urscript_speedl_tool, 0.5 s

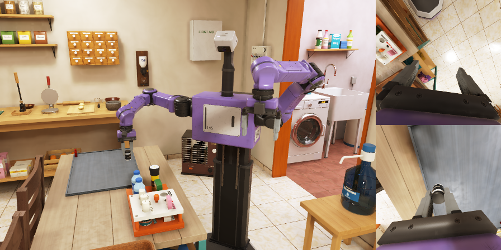R -325 578 1425, 0 100 0, -96 0 -29, 30. L 243 303 913, 0 100 0, 90 0 -44, 94. Base. Camera 1534, 0 29 96, 100 0 0

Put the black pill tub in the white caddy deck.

speedl(in_tool([0.205, -0.037, -0.110, 0.00, 0.00, 0.00]), a=5) # right
rq_move(181) # right
speedl(in_tool([0.000, 0.000, 0.000, 0.00, 0.00, 0.00]), a=5) # left
rq_move(0) # left
set_base([0.000, 0.000, 0.000])
